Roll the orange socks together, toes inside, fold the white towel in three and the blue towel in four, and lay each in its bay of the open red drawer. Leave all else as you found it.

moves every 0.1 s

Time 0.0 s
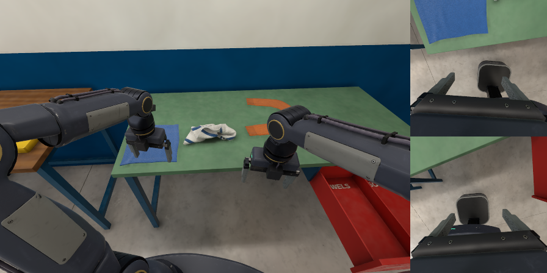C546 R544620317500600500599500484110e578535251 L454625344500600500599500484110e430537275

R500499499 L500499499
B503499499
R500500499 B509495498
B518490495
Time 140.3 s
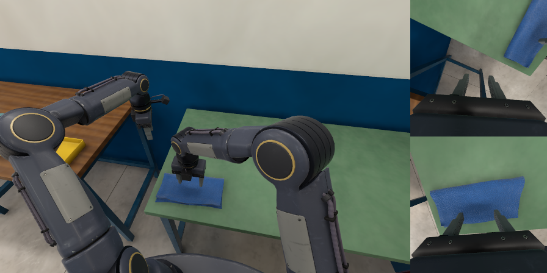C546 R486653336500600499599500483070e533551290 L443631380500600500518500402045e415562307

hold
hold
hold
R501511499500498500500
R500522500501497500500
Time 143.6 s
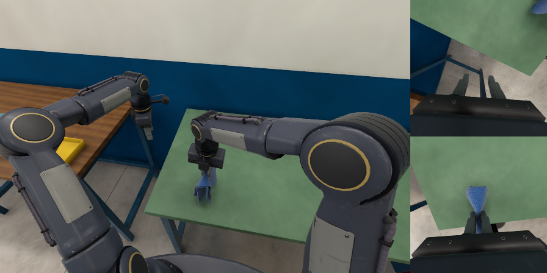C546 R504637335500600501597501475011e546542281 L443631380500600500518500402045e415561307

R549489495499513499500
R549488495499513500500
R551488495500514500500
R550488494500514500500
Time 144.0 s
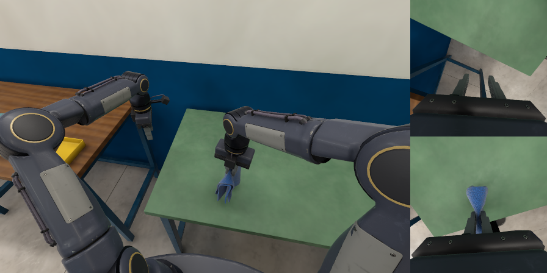C546 R525632333500600500590500457011e558538273 L443631380500600500518500402045e415562307

R550488495500513500500
R550488495500513499500
R550488495500513499500
R546489495500513500500
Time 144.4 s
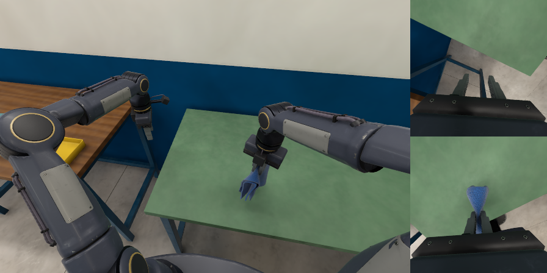C546 R546627332500600501580501440011e568536264 L443631380500600500518500402045e415562307

R528493496500508500500
R510497498
hold
hold
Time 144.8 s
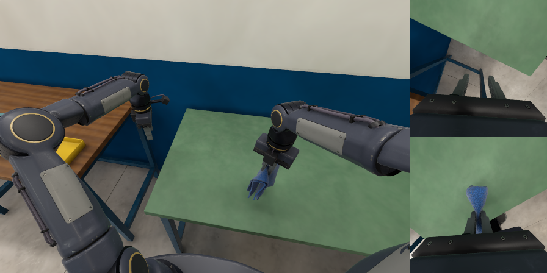C546 R551626331500600500578500437011e570535261 L443631380500600500518500402045e415562307

R500500499500501500500
hold
R500500499
R500500499
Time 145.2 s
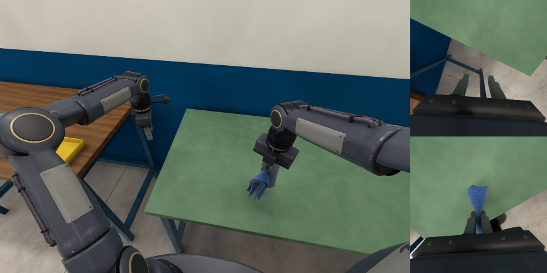C546 R551626331500600500578500437011e570535261 L443631380500600500518500402045e415562307

hold
hold
hold
hold
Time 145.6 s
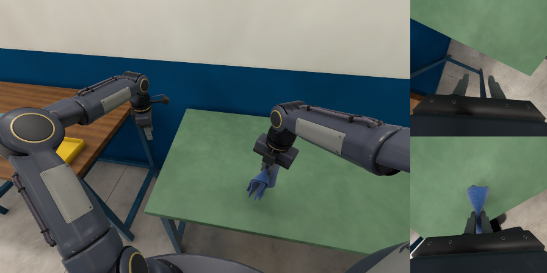C546 R551626331500600500578500437011e570535262 L443631380500600500518500402045e415562307

hold
hold
hold
B500498499
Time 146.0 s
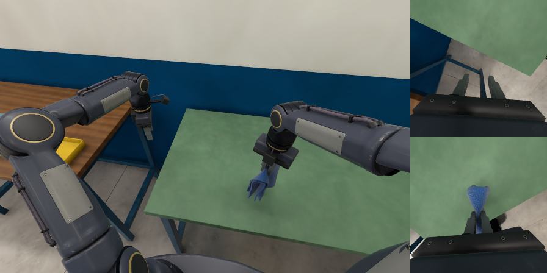C546 R551626331500600500578500437011e570535262 L443631380500600500518500402045e415562307

B502491493
B504480482
B505469472
B507459463
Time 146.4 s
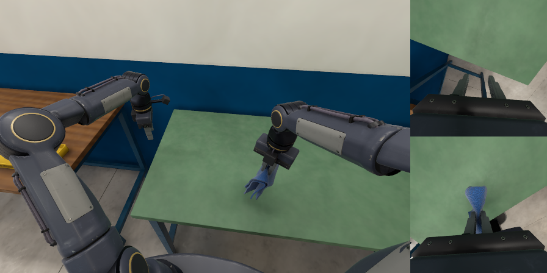C546 R552626331500600500578500437011e568535262 L443631380500600500518500402045e412562306

B508450456
R500500499500501500500 B509442449
B509438445
B509435443
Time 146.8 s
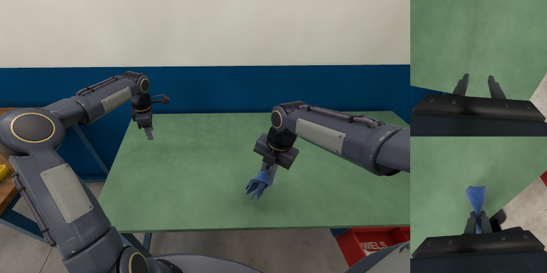C546 R551626331500600500578500437011e566535263 L443631379500600500518500402045e410561305

B509436444
B509440446
B508444450
B507450456
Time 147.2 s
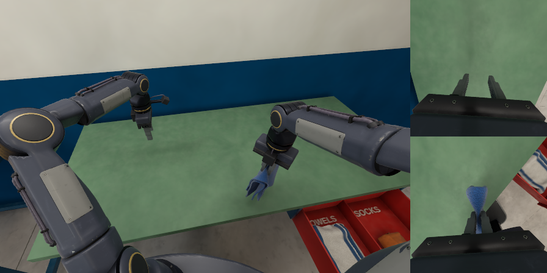C546 R551626331500600500578501437010e566535262 L442631379500600500518500402045e410561305

B506460465
R498498499500501499500 B506469472
B504482484
B501493493
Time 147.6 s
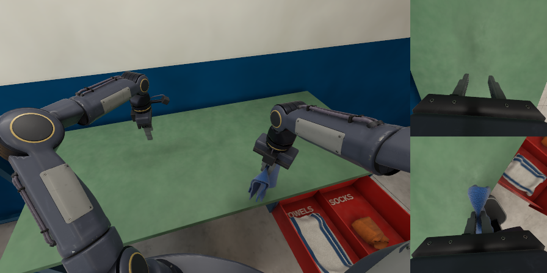C546 R551626331500600500578500437010e569535262 L442631379500600500518500402045e413561307

hold
hold
hold
hold
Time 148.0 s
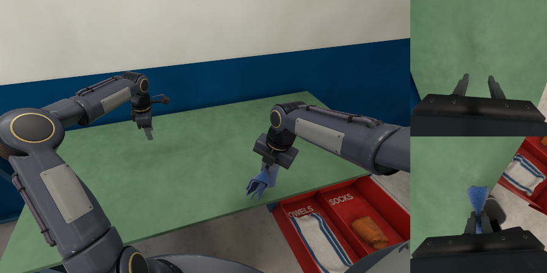C546 R551626331500600500578500437010e570535262 L443631380500600500518500402045e415562307

hold
hold
hold
hold
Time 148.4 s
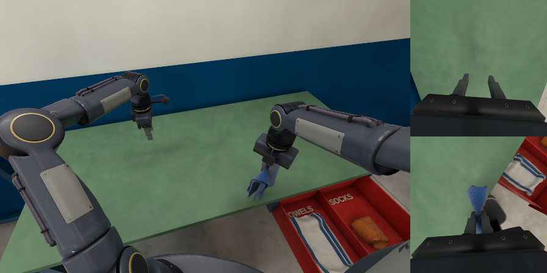C546 R551626331500600500577500437010e570535262 L443631380500600500518500402045e415562307

hold
hold
hold
hold
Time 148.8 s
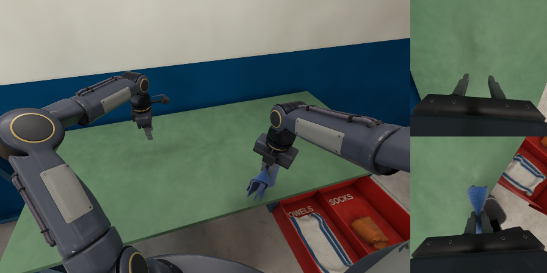C546 R551626331500600500578500437010e570535262 L443631380500600500518500402045e415562307

hold
hold
hold
hold
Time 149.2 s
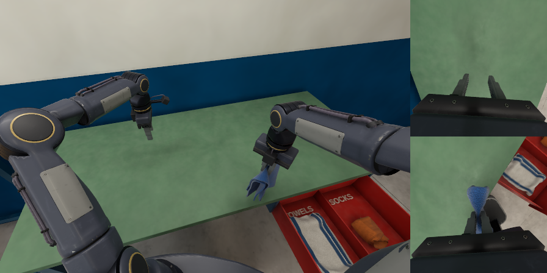C546 R551626331500600500577500437010e570535262 L443631380500600500518500402045e415562307

hold
hold
hold
R523502497500507500500
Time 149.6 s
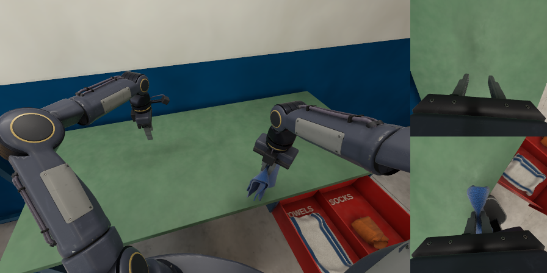C546 R552626331500600500577500436010e570535262 L443631380500600500518500402045e415562307

R545504495500513500500
R554505494500515500500
R555506495500515500500
R554506495500516500500
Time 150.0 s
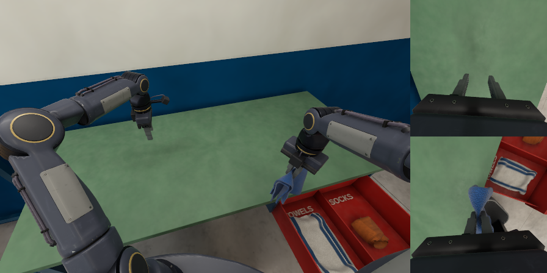C546 R575629329500600500562500421010e575536259 L443631380500600500518500402045e415562307

R553505495500516500500
R554505494501515499500
R552506495501515499500
R549508495500515500500
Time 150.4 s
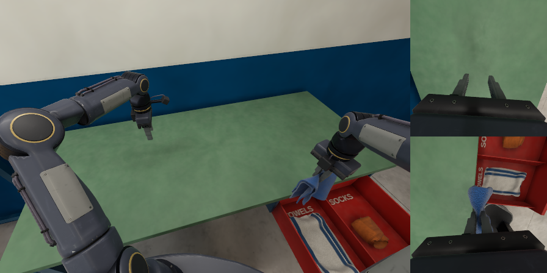C546 R598632328500600500542500409010e579537259 L443631380500600500518500402045e415562307

R546512495500515500500
R537518497500512499500
R530526498500510499500
R520534499
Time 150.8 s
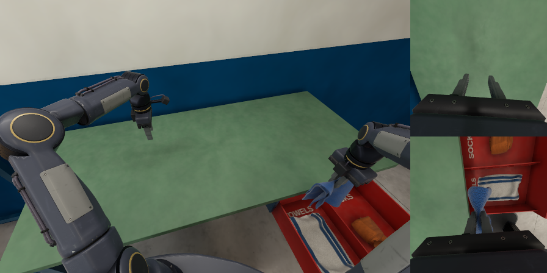C546 R613641327500600500527500404010e582540266 L443631380500600500518500402045e414562307

R512541500
R505547500
R501550501
R500550499
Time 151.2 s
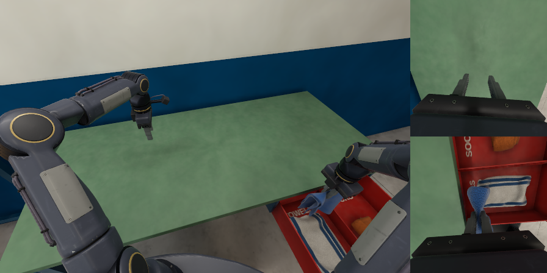C546 R615663327500600500528500404010e586547278 L443631380500600500518500402045e414561307

R501547496
R503540488
R504530481
R506525475
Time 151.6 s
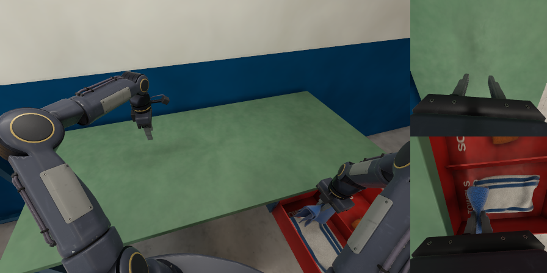C546 R617679322500600500528500404010e591555285 L442631380500600500518500402045e414561307

R507524472
R508524471
R508523472
R507523472
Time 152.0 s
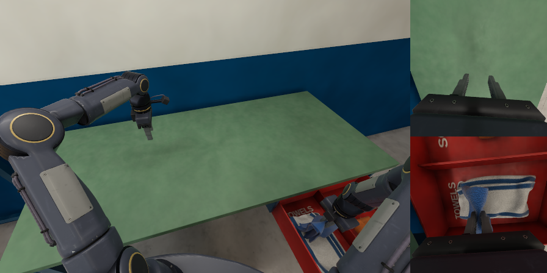C546 R620690309500600500528500404010e598559284 L442631380500600500518500402045e414561307

R507523471500501500500
R508523471
R507521474
R504513483
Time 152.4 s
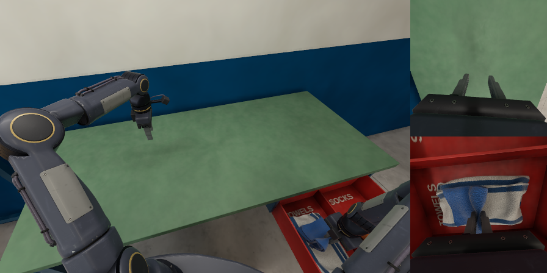C546 R623700298500600500527500404010e606565283 L442631380500600500518500402045e414561307

R501504493
hold
hold
R500499500
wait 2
R501498500
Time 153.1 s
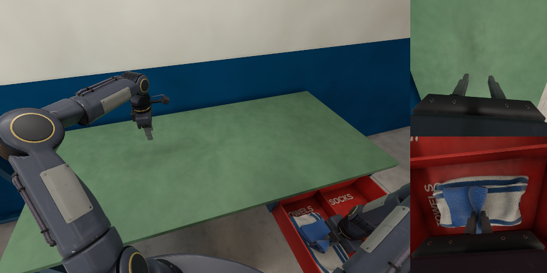C546 R623700298500600500527500404010e607566282 L442631380500600500518500402045e414562307

hold
hold
hold
hold
R502510488
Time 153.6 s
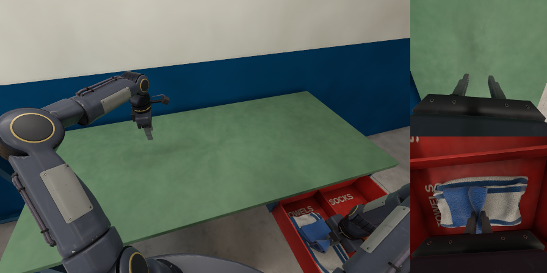C546 R624700298500600500528500404010e607566282 L443631380500600500518500402045e414562307

R504519477500502500500
R505520475
R505516479500500500526
R502509487
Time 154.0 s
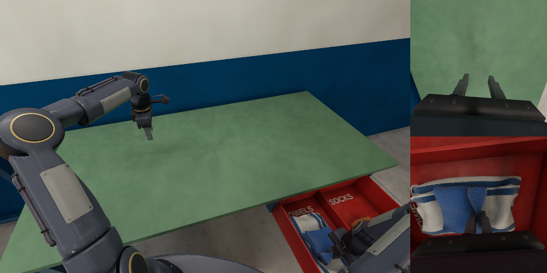C546 R626708288500600500527500404010e614572279 L442631380500600500518500402045e414562307

R500502495
hold
hold
hold
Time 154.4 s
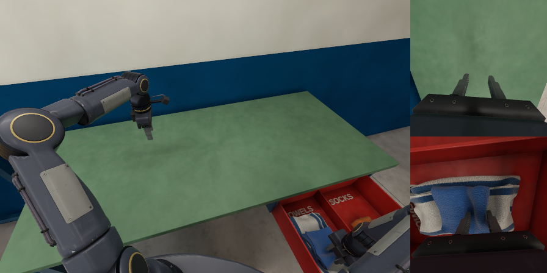C546 R626708288500600500527500404036e615573279 L442631380500600500518500402045e414562307

R500498499
R502493494
R503488487
R504489481
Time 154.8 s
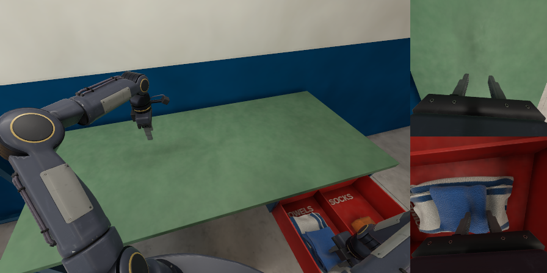C546 R627705284500600500527500404036e615570276 L442631380500600500518500402045e414562307

R506490478500500500503
R505484481
R503474487500500500506
R501462493
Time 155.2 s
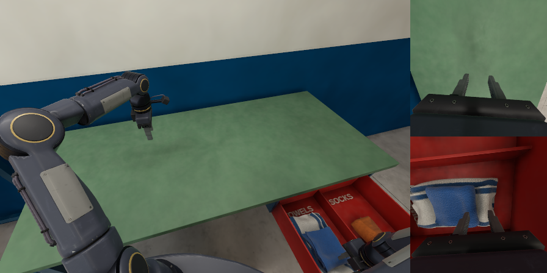C546 R629696277500600500527500404042e614563268 L442631380500600500518500402045e414562307

R500453498500500500505
R500450499
R500449500500500501504
R499449500
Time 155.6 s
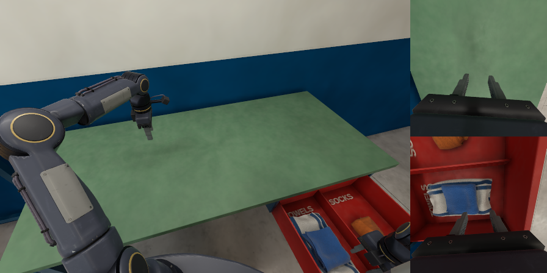C546 R629675277500600500527500404051e601548258 L442631380500600500518500402045e414562307

R500449500500500500505
R500450500
R500449501500500500504
R500449501
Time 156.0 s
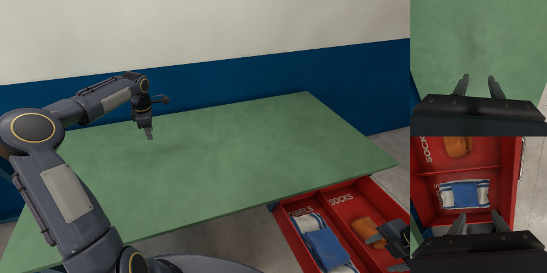C546 R629652278500600501527501404060e588538243 L443631380500600500518500402045e414562307

R500453500
R500471500
R500490500
hold
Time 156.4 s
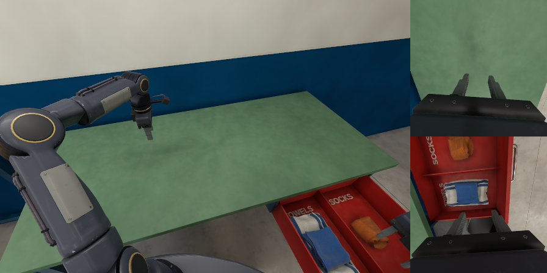C546 R629642278500600500527500404060e583536235 L443631380500600500518500402045e415562308

hold
hold
hold
hold
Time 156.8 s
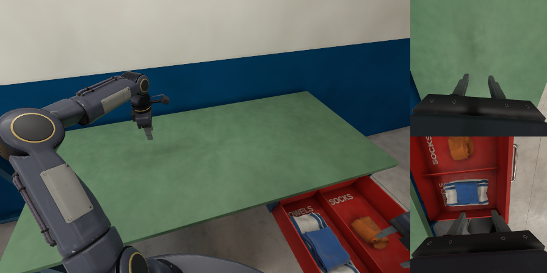C546 R629642278500600500527500404060e583536235 L443631380500600500518500402045e414562307

hold
hold
hold
hold
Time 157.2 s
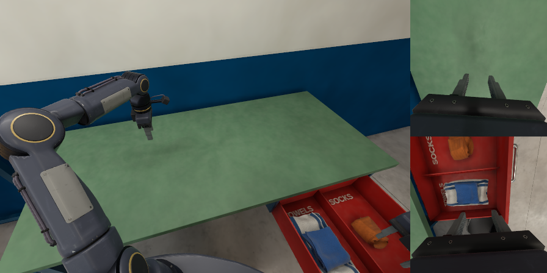C546 R629642278500600500527500404060e583536235 L443631380500600500518500402045e414562307

done
